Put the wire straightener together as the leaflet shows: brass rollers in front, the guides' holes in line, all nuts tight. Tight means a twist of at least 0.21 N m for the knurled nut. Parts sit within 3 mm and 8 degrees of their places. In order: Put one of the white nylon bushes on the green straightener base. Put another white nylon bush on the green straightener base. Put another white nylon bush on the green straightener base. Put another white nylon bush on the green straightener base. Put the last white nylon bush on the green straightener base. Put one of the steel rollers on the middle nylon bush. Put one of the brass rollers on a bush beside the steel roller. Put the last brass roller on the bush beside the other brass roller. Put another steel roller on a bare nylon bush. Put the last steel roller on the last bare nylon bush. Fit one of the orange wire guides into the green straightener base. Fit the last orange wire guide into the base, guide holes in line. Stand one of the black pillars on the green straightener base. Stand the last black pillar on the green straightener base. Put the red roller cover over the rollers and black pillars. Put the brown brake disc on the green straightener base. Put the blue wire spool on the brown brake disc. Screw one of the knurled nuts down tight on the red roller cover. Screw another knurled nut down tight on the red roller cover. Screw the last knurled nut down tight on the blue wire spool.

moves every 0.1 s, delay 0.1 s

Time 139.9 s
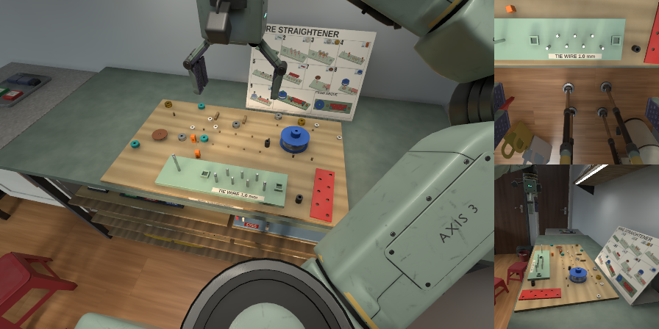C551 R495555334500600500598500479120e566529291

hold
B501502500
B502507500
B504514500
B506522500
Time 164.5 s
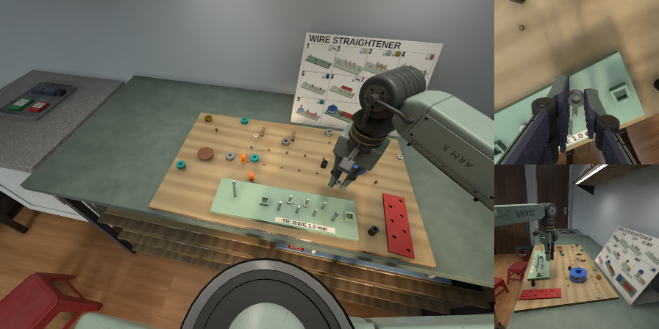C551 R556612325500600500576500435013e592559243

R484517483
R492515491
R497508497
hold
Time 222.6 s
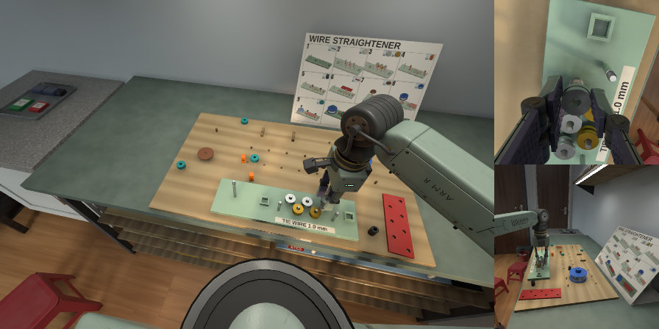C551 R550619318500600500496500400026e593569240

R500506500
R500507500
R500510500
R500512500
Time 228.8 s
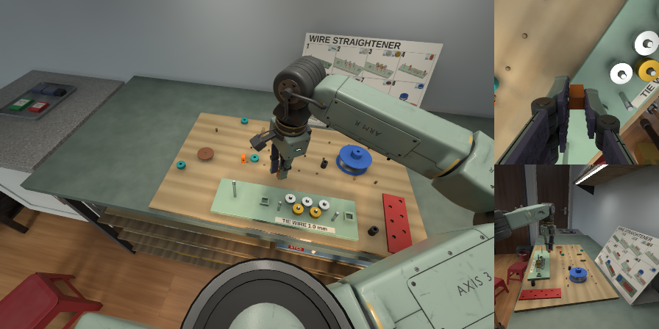C551 R523611333499600501540501408014e588562274

R548497474499473499500e510501445
R547501475499473500500e506499444
R547504475500473500500e502503446
R547506475500474499500e500510450
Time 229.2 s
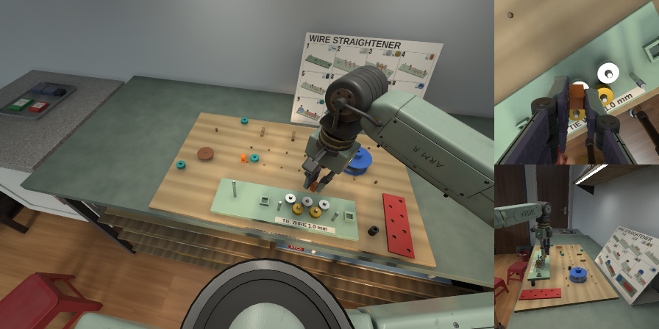C551 R544610323499600500572501431014e592563250

R546510476500474499500e496504453
R539514480499477499500e495503463
R529517484499479499500e496509474
R518517490500481499500
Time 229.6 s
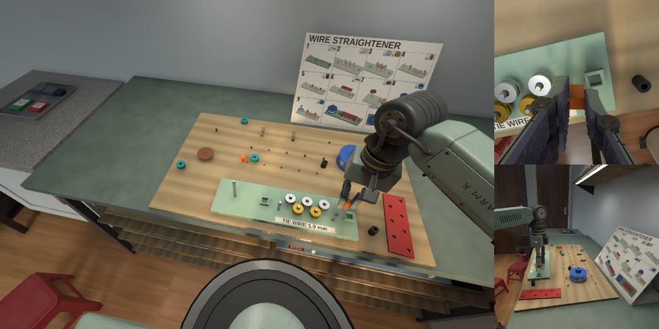C551 R562615313500600500592500460014e591565230

R508514496500485500500
R503509499500491500500
hold
hold
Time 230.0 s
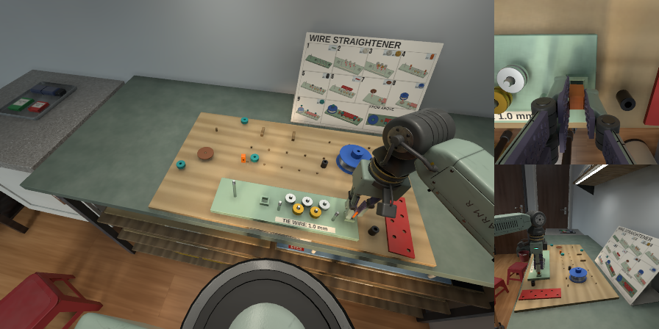C551 R565620311500600500597500478014e591570225

hold
R500501500500499500500
R500503500
R500504500
R499505500
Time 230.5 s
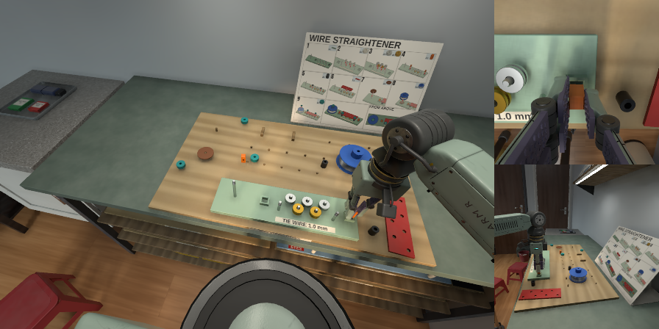C551 R565620311500600500598500479014e591570225

R499506500
R500506500
R500506500
R500506500
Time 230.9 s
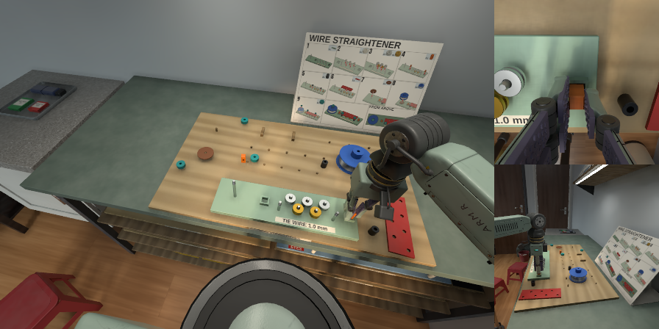C551 R565622311500600500598500479014e591571225

hold
hold
R500501500500500500510
R500501500500500500506
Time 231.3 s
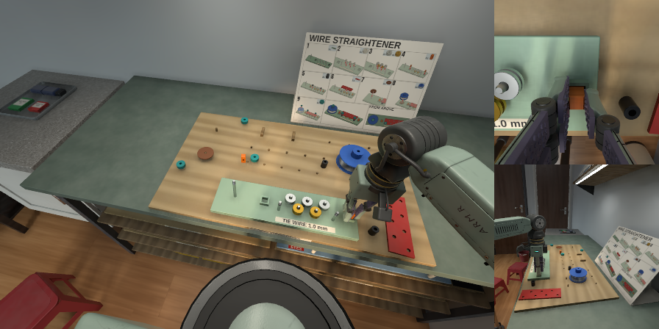C551 R565624311500600500598500479014e591572225

hold
hold
hold
hold
R500490500
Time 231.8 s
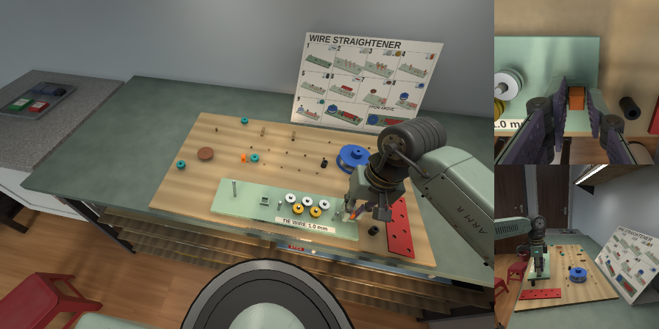C551 R565624311500600500598500479020e591572225

R499481500500502500500
R498479502500509500500
R495483504500518500500
R490486507500524500500
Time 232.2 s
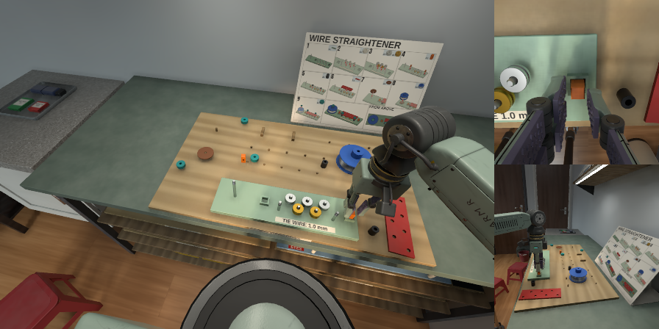C551 R565618312500600500596500473020e591568226

R485488511500528500500
R482490514500530500500
R479491516500533500503
R478493516500535500500
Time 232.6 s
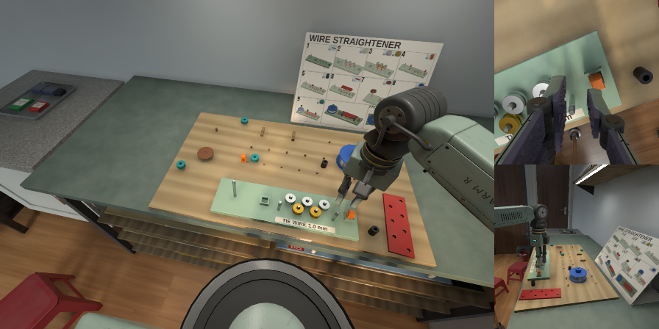C551 R559612316500600500578500438020e591561232

R477494517500538500500
R476496518500540501500
R475496519501542501500
R475497518501543500500
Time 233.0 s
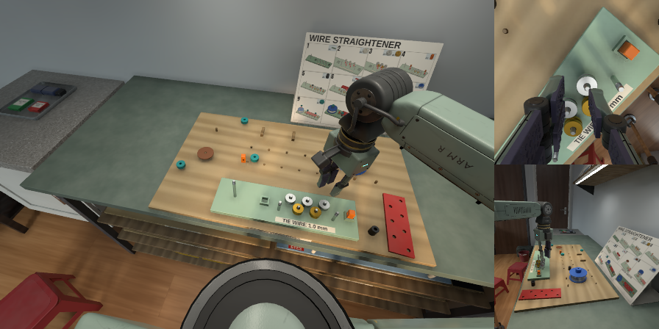C551 R549610323500600500534500406023e590552243

R474497519500545500500e493481530
R473498520500546500500e497498534
R474499520501546501500e496502533
R474500520501547501500e495502532
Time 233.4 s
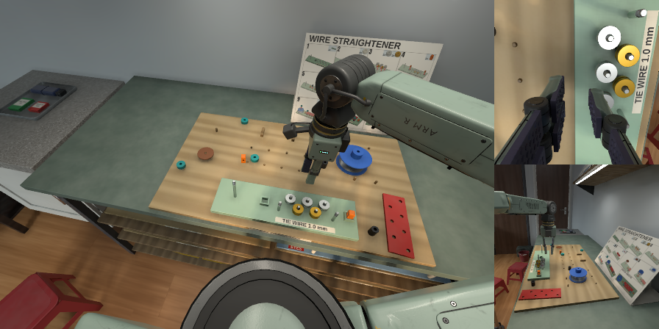C551 R538609332501600500470500405023e588546257

R474500519500547500503e493499533
R474501519500547500500e492503534
R473501520501548500500e490502533
R473502520501548500500e487496531
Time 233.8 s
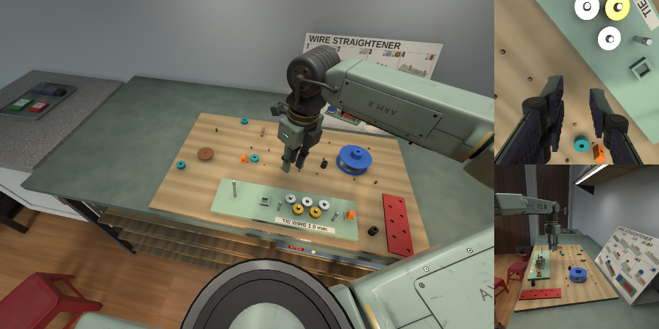C551 R527609340500600500416500445026e585547271

R474503519500547500500e488501531
R475503519500546500500e487502530
R475505519501545500500e485498528
R475505518501543500500e486505528
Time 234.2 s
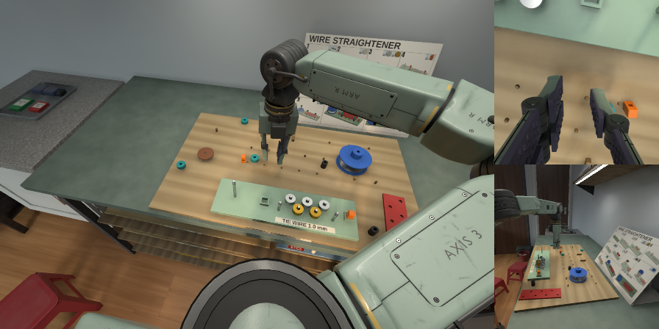C551 R515610349500600499401500512026e579547285

R475506518501543500500e486505526
R477508517500542500500
R479508516500539500500
R481509514501536500500e487504519
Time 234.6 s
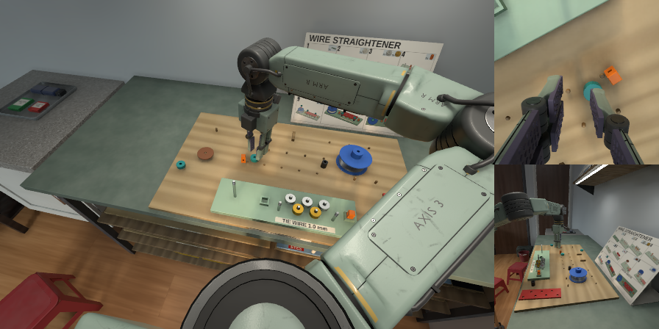C551 R505613356500600499427501568026e572547296

R483512513501535500500e491515519
R487513509501532500500
R491512506501530500500
R495509503501527500500
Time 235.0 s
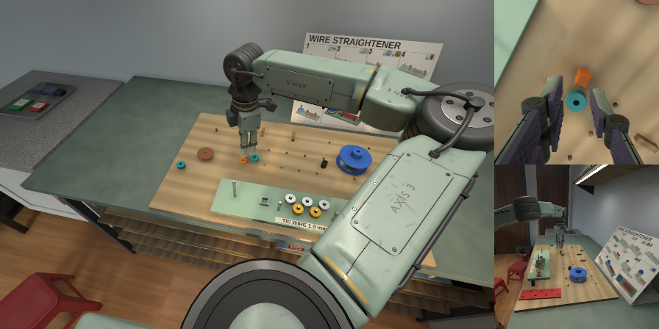C551 R498618361500600500470500595026e567550304

R499506501500522501500
R500503500500513501500
hold
hold
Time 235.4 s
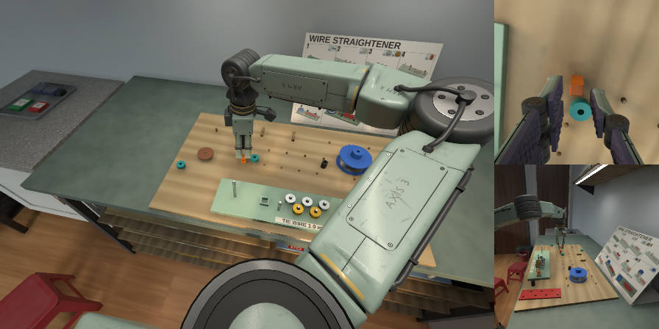C551 R497620362500600500501500600026e566548305

hold
R500503500500500500500
R500507500500501500500
R500513500
R500515500500502500500
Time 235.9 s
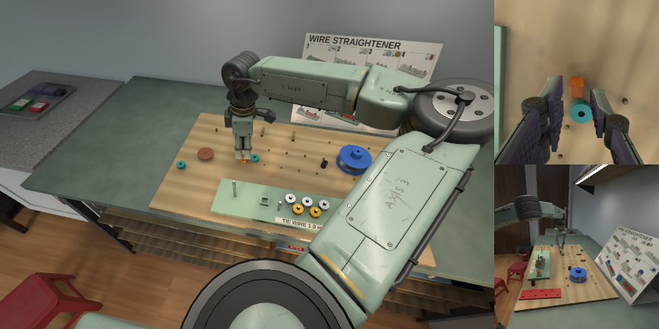C551 R497622362500600500502500600026e566549305

R500512500
R499507500500501500484
R499504500
hold
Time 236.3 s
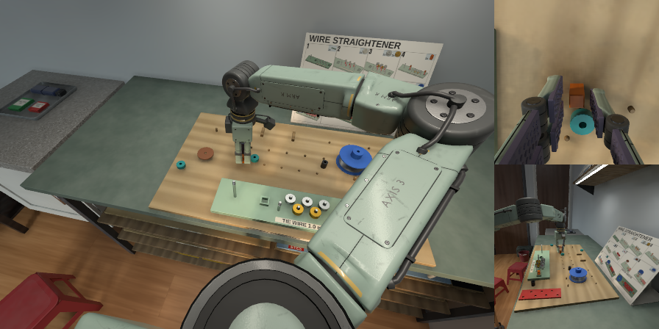C551 R496627362500600500504500600026e566551306

hold
hold
hold
R501490499
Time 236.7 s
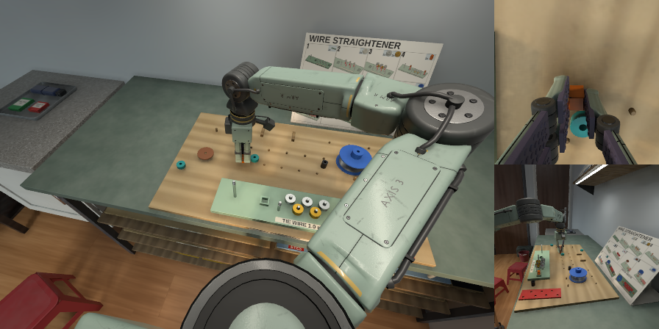C551 R496627362500600500504500600014e566551306

R502480496500498500496
R506474484500488500505
R511475471500477500500
R516480458500467500500e525498467
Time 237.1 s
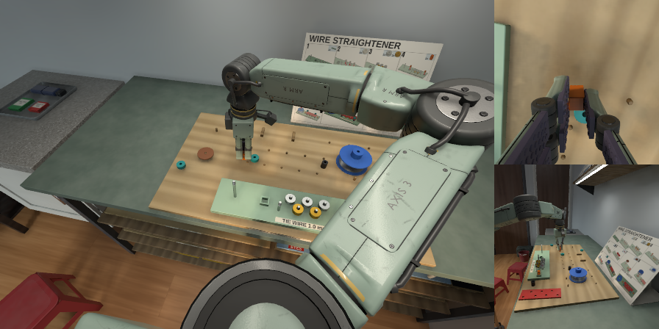C551 R498621360500600500497500600014e567548303

R519488452499461500500e528505463
R520495448499456499500e528511461
R520500449499454499500
R517506455499456500500
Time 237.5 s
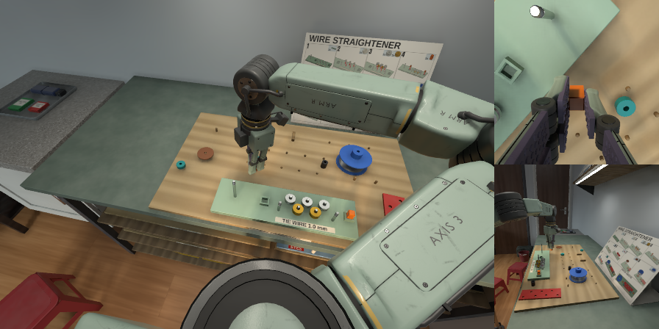C551 R505614340500600501445499583014e579549287

R514510463498458500500
R509513477499463500500
R504512489499471500500
R502508495499483500500
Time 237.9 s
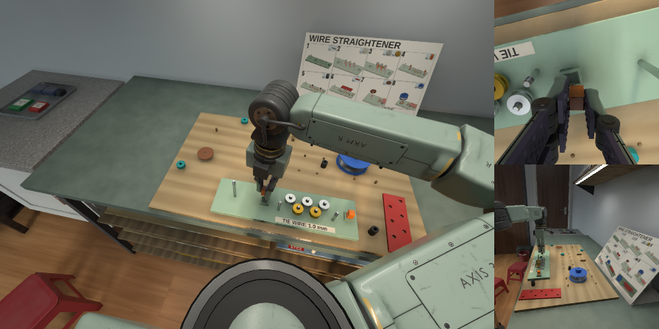C551 R511618325500600501407499537014e587557274

hold
R500501500500499500500
hold
hold
R499501500
